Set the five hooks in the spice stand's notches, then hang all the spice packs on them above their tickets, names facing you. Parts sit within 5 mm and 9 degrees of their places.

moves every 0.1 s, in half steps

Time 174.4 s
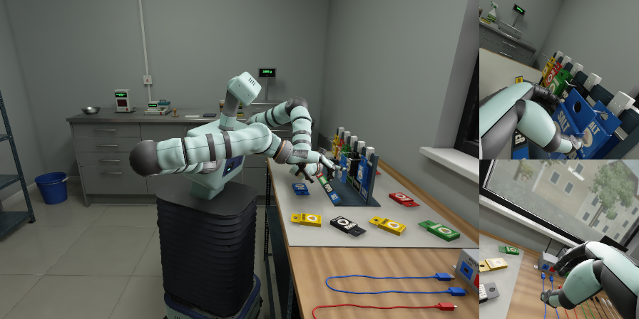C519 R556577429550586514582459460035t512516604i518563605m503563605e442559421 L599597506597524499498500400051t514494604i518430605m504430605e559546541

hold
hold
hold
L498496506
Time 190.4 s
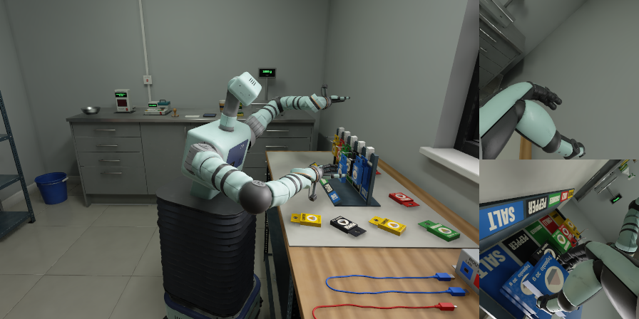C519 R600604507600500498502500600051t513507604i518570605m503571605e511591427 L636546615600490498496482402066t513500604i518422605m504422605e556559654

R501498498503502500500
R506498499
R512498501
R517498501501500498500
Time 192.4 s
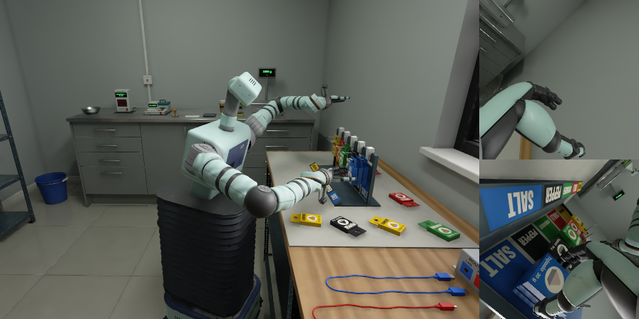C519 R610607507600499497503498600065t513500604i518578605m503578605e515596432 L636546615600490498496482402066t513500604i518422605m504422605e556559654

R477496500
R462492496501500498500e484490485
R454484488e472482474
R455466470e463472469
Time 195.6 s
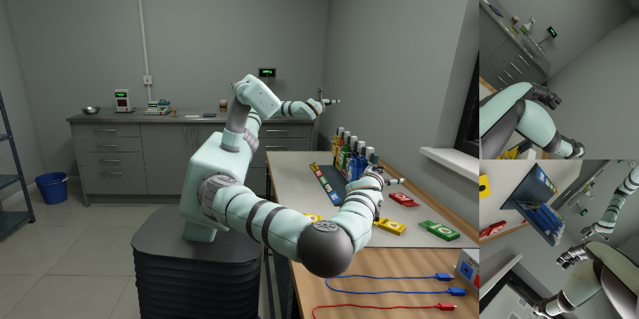C519 R615582444596498530470498595065t513500604i518578605m503578605e538576349 L611546583595490530528482406066t513500604i518422605m504422605e522559594

B518453528
B515459524
B512468520
B509476515
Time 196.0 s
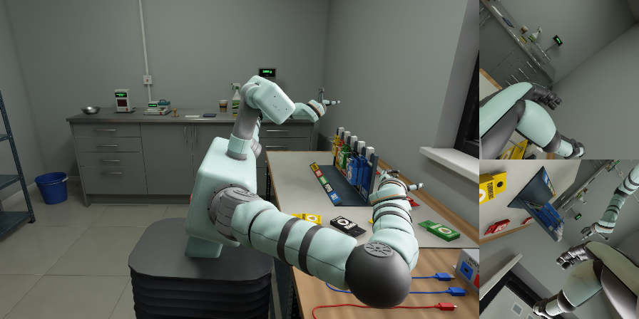C519 R621582436593498537463498593065t513500604i518578605m503578605e551576336 L607546574592490537535482408066t513500604i518422605m504422605e518559579

B506484510
B503492504
hold
hold
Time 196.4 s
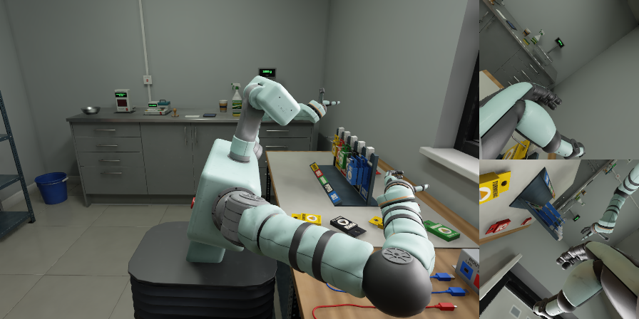C519 R623582434592498538462498592065t513500604i518578605m503578605e555576333 L606546573592490539537482409066t513500604i518422605m504422605e517559575

hold
hold
hold
hold
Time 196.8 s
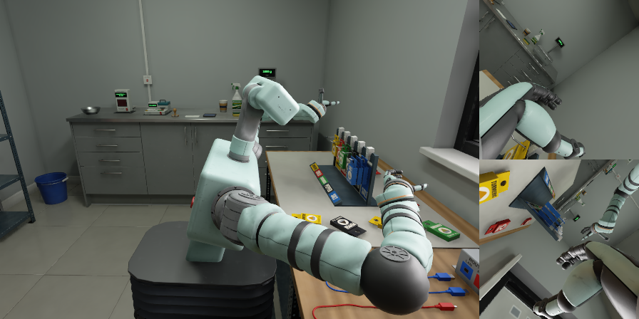C519 R623582435592498538462498592065t513500604i518578605m503578605e555576333 L606546573592490539537482409066t513500604i518422605m504422605e517559575

hold
hold
R488492486499500504500 L502496497496500495500t500502500i500497500m500497500
R479484469500500510500 L509496494490500490500
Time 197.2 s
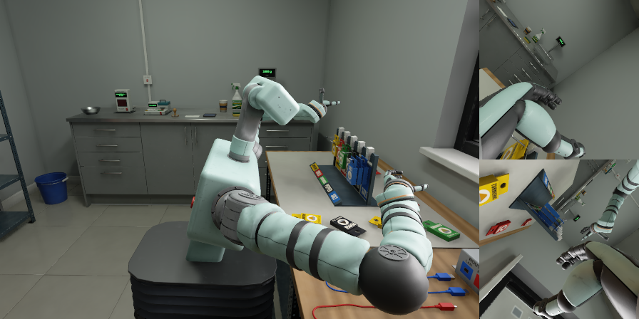C519 R621581433592501538462497592065t513500604i518578605m503578605e554575332 L607546573591488539536479409068t513501604i518421605m504420605e517559575

R465474450502500517500 L517494491484502485500
R455468433502500524500 L523494490479502479500
R450466424501500526500 L527494488477502475500
R446464419501500528500 L530496487475502473500
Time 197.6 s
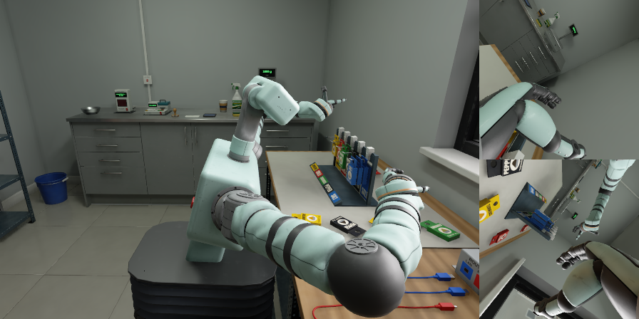C519 R612575418591516538463490592065t513500604i518578605m503578605e539566323 L613545571589480540530459414071t513502604i518419605m504419605e522555573

R448462417503500530500 L531498489472500474500
R448460417501498528500 L530498487472500474500
R450464421501498528500 L528500486472500474500
R455468428501500526500 L528500486472500474500
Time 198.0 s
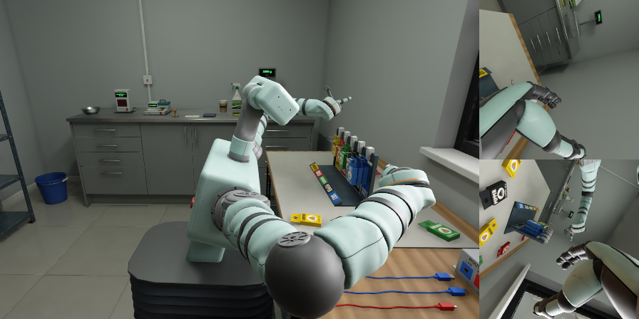C519 R601569401585535539466481592065t513500604i518578605m503578605e518560317 L620546568584471546519437425071t513502604i518419605m504419605e529551570

R464474445500500520500 L527502485473498477500
R476480462499500514500 L527502485473498477500
R487488480500500507500 L528504483471498475500
L525504484471496475500
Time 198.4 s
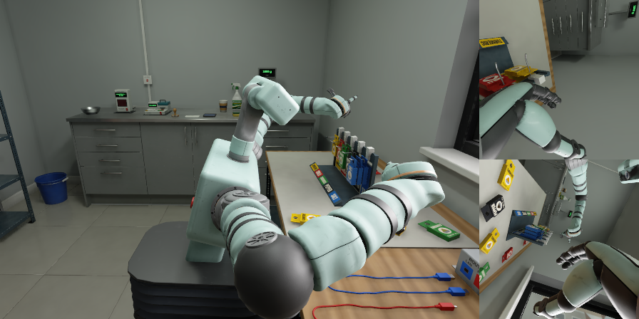C519 R596566394582542538468479592065t513500604i518578605m503578605e509559316 L626547565577467554507420441071t513502604i518419605m504419605e535548566

L523506483471496475500e528484476
L525506481471496475500
L523506480473496477500
L523508480473494477500
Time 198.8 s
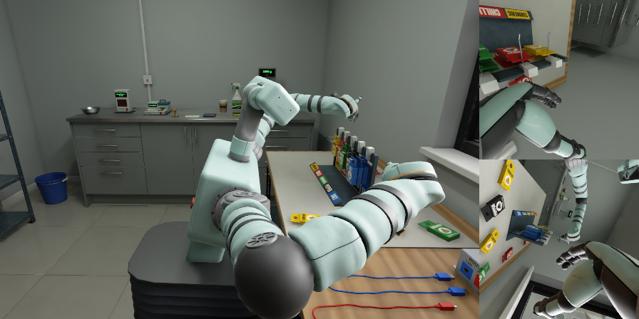C519 R596566394582542538468479592065t513500604i518578605m503578605e509559316 L632549561568466565493409459071t513502604i518419605m504419605e541545561

L522510481471494475500
L521512479470494477500
L521512476471494478500
L521512476471492478500
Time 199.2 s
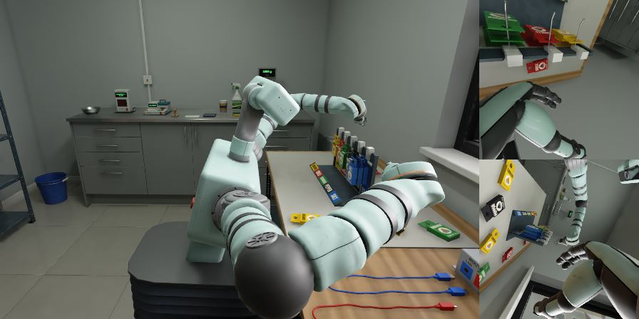C519 R596566394582542538468479592065t513500604i518578605m503578605e509559316 L637552557559470575478405479071t513502604i518419605m504419605e546544557

L519514475470492477500
L519514475470492477500
L518516473470492480500
L519518472470492480500
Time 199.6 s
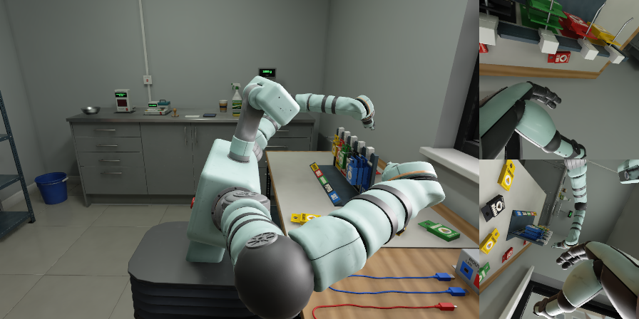C519 R596566394582542538468479592065t513500604i518578605m503578605e508559316 L642557551549479585462407499071t513502604i518419605m504419605e552544552

L519518472470490480500
L519518469470490480500
L517518468470490480500e523498473
L517518468470490480500
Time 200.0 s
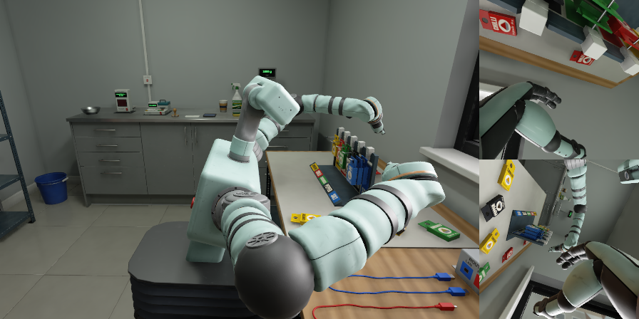C519 R597566394582542538468479592065t513500604i518578605m503578605e508559316 L646562545539493592448416516071t513502604i518419605m504419605e557544547

L517518465469488481500
L515520464469488481500
L516520462469488481500
L516520462469488481500
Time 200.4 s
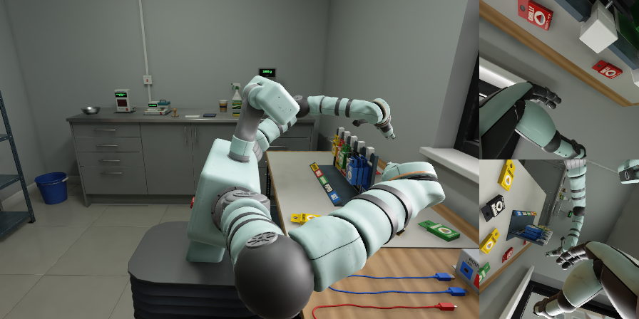C519 R597566394582542538468479592065t513500604i518578605m503578605e508559316 L650567536530510595434430528071t513502604i518419605m504419605e561545541

L515518461469488481500
L513518460469488484500
L513518460469486484500
L514518458468486483500
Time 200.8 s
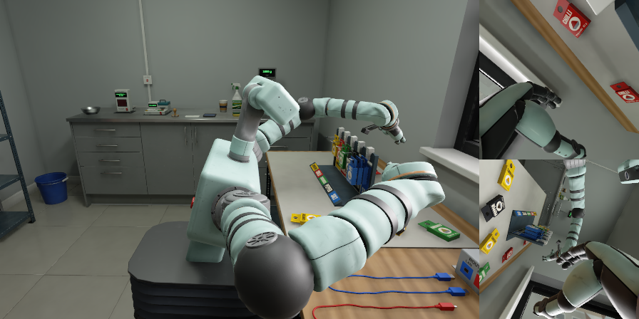C519 R596566394582542538468479592065t513500604i518578605m503578605e508559316 L654573527522529593423447535071t513502604i518419605m504419605e566546536

L514520455469486484500
L514522455468486486500
L512522454468484486500
L511522453468484486500e514506468
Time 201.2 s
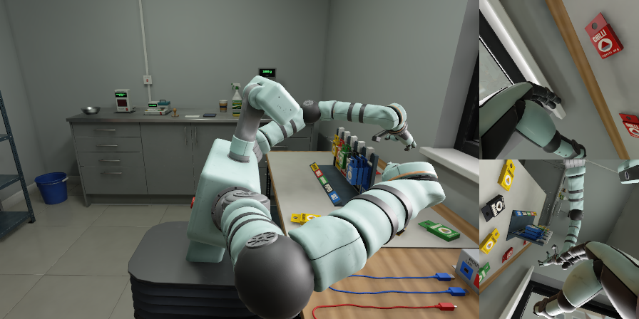C519 R596566393582542538468479592065t513500604i518578605m503578605e508559316 L657578518517546587415462536071t513502604i518419605m504419605e570548530

L511524453468484486500
L511524453470484487500
L511528450470484487500
L511532450467482487500
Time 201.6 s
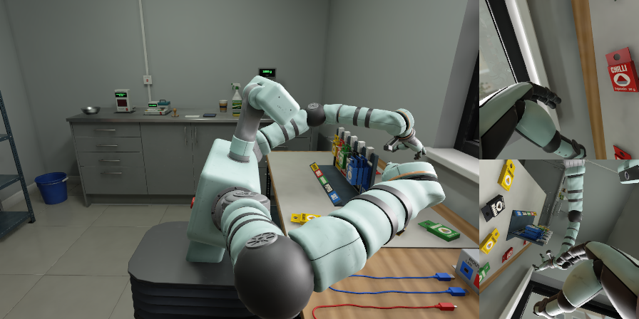C519 R596566393582542538468479592065t513500604i518578605m503578605e508559316 L660585506512564576407479531071t513502604i518419605m504419605e573550523

L509532449467482487500
L508532450469484488500
L506532449469484491500
L506532449467482490500
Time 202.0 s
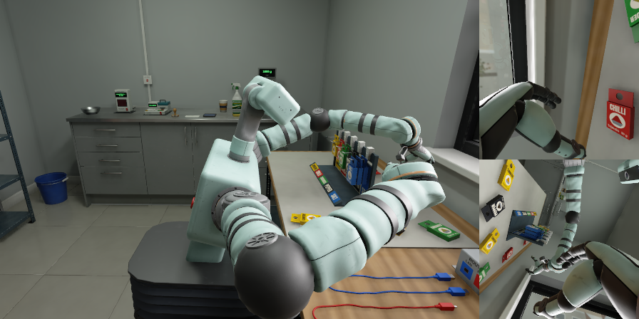C519 R596566393582542538468479592065t513500604i518578605m503578605e508559316 L662594492508581558402495520071t513502604i518419605m504419605e576554518

L506534446467480490500
L506532446469480491500
L506530446469482491500
L505530448469482491500
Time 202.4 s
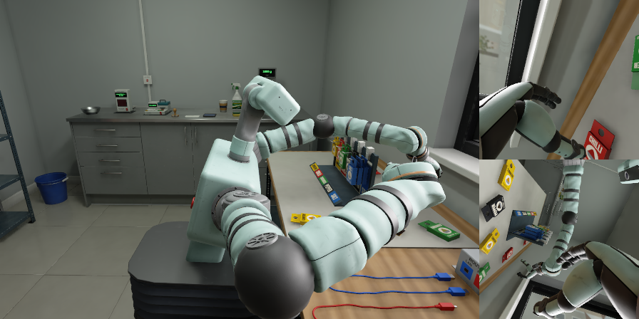C519 R596566393582542538468479592065t513500604i518578605m503578605e508559316 L664602480506592538400505505071t513502604i518419605m504419605e578559511

L505528448468480493500e508518463
L503526447468480493500
L501522446468480493500
L500522447468480496500
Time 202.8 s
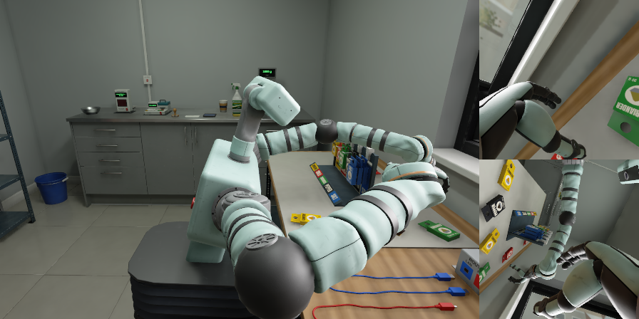C519 R596566393582542538468479592065t513500604i518578605m503578605e508559316 L665609466506599515401508487071t513502604i518419605m504419605e580562504

L499522449468480496500
L499522449468480496500
L499520449468480496500
L499520449470480497500
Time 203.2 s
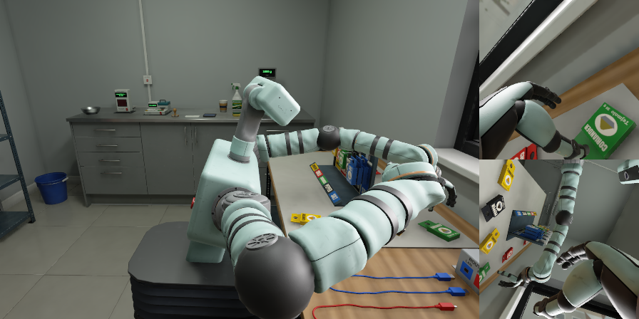C519 R596566393582542538468479592065t513500604i518578605m503578605e508559316 L666614454508599493405506470071t513502604i518419605m504419605e581567498

L497522455472482497500
L495524464477486497500
L496524479486490499500
L496518492493494500500
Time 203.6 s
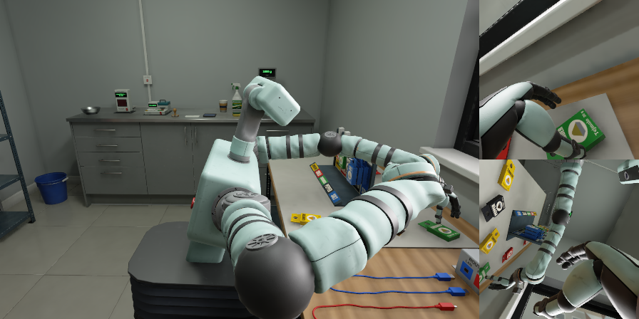C519 R596566393582542538468479592065t513500604i518578605m503578605e508559316 L666620446511597479408502460071t513502604i518419605m504419605e581571494

L497508498
L497500500498500499500
hold
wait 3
L496496505
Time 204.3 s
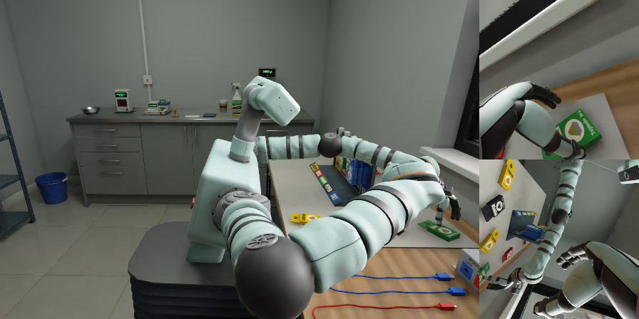C519 R596566393582542538468479592065t513500604i518578605m503578605e508559316 L666621446511597478408502460071t513502604i518419605m504419605e581572493

R498498506 L494496508
hold
hold
hold
hold
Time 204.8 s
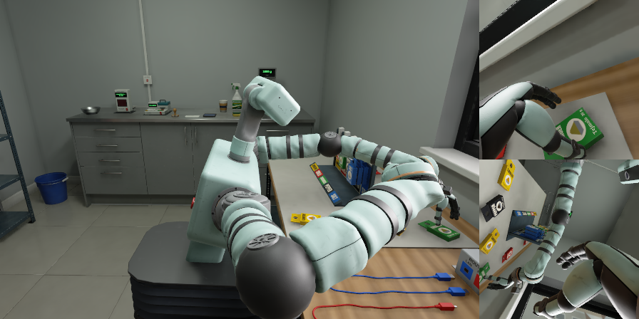C519 R597566394582542538468479592065t513500604i518578605m503578605e509559316 L666621446511597479408502460071t513502604i518419605m504419605e581571494

L498504503
L498512503
L496524502
L496530502t500496500i500503500m500503500
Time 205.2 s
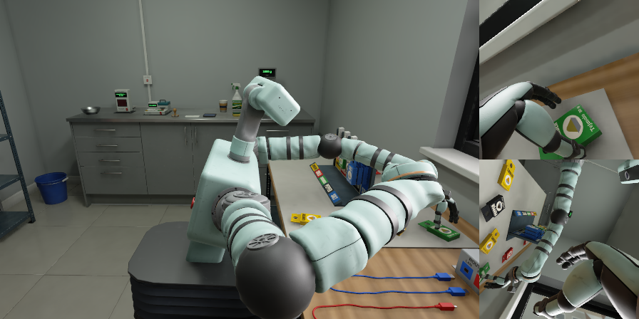C519 R597566394582542538468479592065t513500604i518578605m503578605e509559316 L666625446511597479408502460071t513502604i518419605m504419605e581573494

L497530500t500494500i500505500m500505500
L497524500
L498516503t500495500i500505500m500505500
L496508505t500495500i500505500m500505500
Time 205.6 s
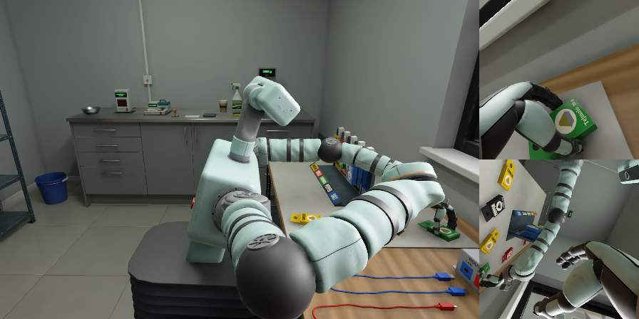C519 R597566394582542538468479592065t513500604i518578605m503578605e509559316 L666630446511597479408502460058t513496604i518425605m504425605e582577494

Lt500495500i500505500m500505500
L496498502t500495500i500505500m500505500
Lt500501500i499500500m500505500
L496496502t500497500i500502500m500501500
Lt500491500i500504500m500501500
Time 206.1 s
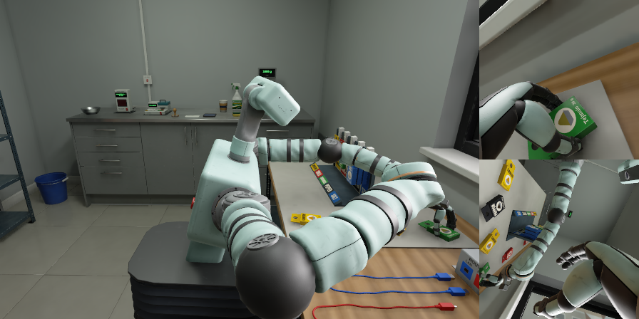C519 R596566394582542538468479592065t513500604i518578605m503578605e509559316 L666631446511597479408502460054t513495604i517428605m504429605e582577494

Lt501485499i500508499m500502499
Lm500503499
Lt501487499i500509500m500505499
L496494502
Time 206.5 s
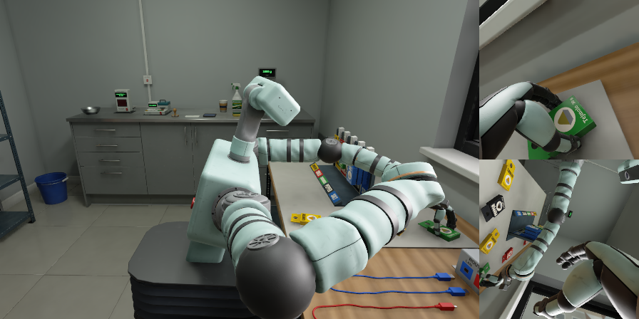C519 R597566394582542538468479592065t513500604i518578605m503578605e509559316 L666631446511597479408502460051t513492604i518429605m504428605e582577494

L496486502e497494490
L495474504t500487499
L492454507501502498500
L490438513502506497500
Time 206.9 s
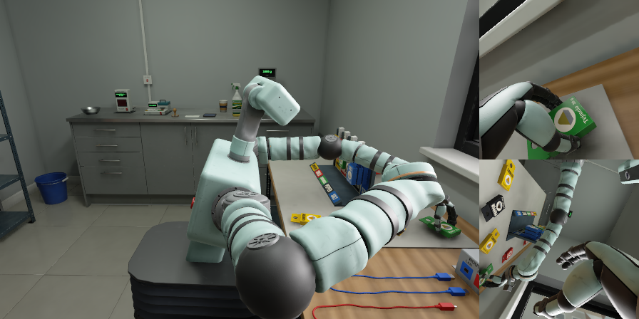C519 R597566394582542539468479592065t513500604i518578605m503578605e509559316 L666626446512597479408502460051t513492604i518429606m504428605e581573495

L484420521502508494500
L478408529502510491500
L474402531503512490500
L473398532504512488500e481440551
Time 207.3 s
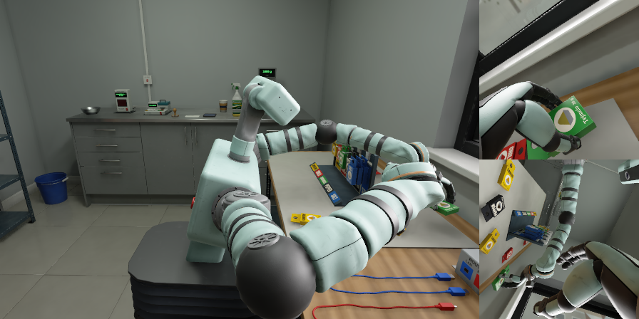C519 R597566394582542539468479592065t513500604i518578605m503578605e509559316 L662607451516597480406509467051t512492604i518429606m504428605e579561506

L474398533505510486500e478442546
L474398533507510485500e474448543
L474402533507508485500
L473406532507510485500
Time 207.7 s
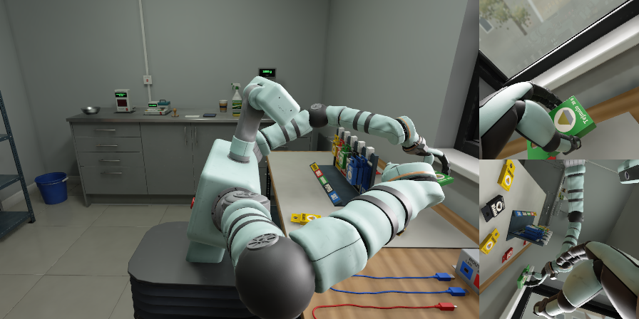C519 R596566394582542539468478592065t513500604i518578605m503578605e509559316 L657586458526595483406521475051t512492604i518429606m504428605e574549517

L475412529506514482500
L478422526507520480500
L478436529509524479500
L477444530509528479500t502487499i499509499
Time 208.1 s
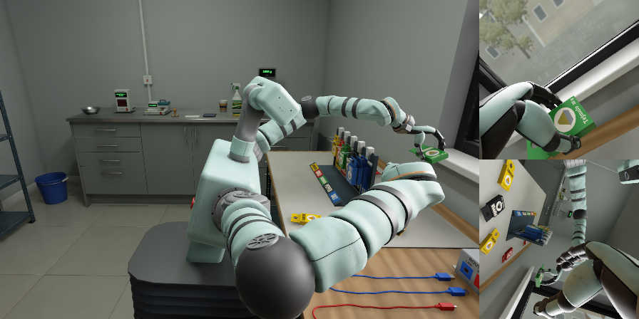C519 R596566394582542539468478592065t513500604i518578605m503578605e509559316 L654570463536592484407534488051t512492604i518429606m504428605e568543528

L474454533510528480500
L469464537511528479500
L463474542513528480500
L457484550515526481500e459508567
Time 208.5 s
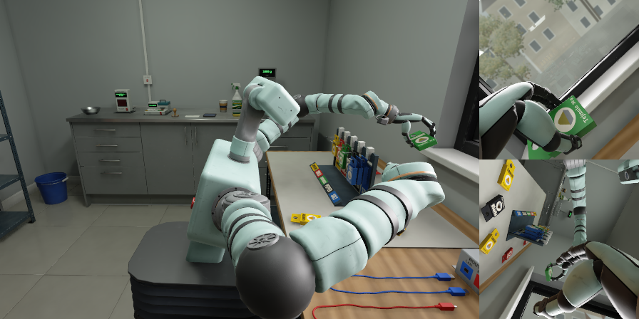C519 R597566394582542539468478592065t513500604i518578605m503578605e509559316 L647561472548586482415551513051t514492604i517429605m504429605e561545542

L453492558517526481500
L449498559517526481500
L447502563516524479500
R499496502 L445504566517522478500
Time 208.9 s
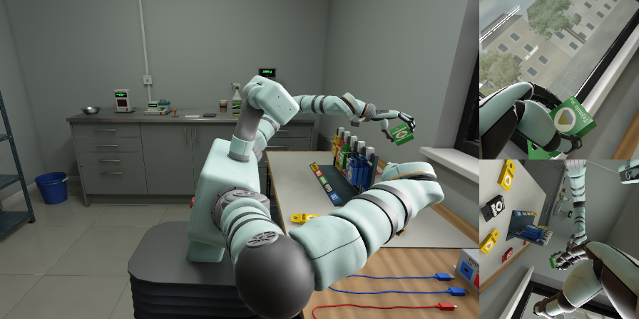C519 R596566394582542539468479592065t513500604i518578605m503578605e509559316 L637560484559579483429560536051t514492604i517429605m504429605e548548558

L443504567517520475500
L442504569515518474500
L442504569516516472500t499487499
L442504569516514472500
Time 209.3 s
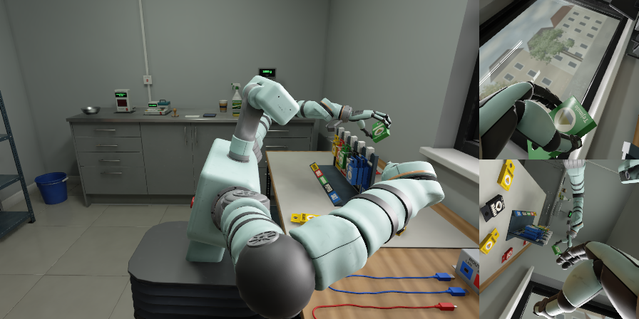C519 R597566394582542539468479592065t513500604i518578605m503578605e509559316 L625561499572568484448568552051t514492604i517429605m504429605e530555571

L442504569517510471500
L442504569517508471500
L443504567519506472500
L446506567520502470500
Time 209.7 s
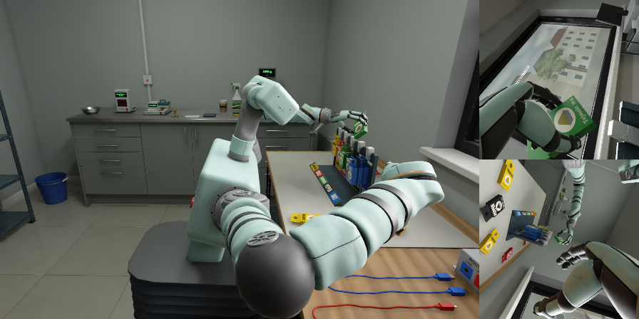C519 R597566394582542539468479592065t513500604i518578605m503578605e509559316 L613561514585552487468569565051t512492604i517429605m504429605e508561577

L447508565520500470500
L449508564521498473500
L454514560524496475500
L459522557527496478500
